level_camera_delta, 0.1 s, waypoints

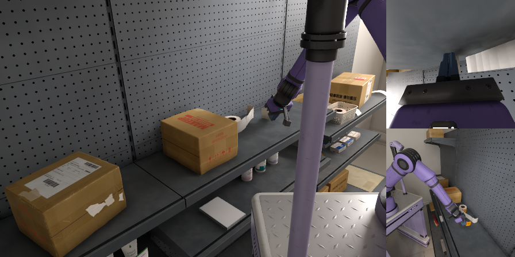R 319 484 1168, -17 82 55, -95 0 -30, 0. Camera 517, -3 41 91, 100 6 0

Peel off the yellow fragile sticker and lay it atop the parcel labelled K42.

R502485495501501500503
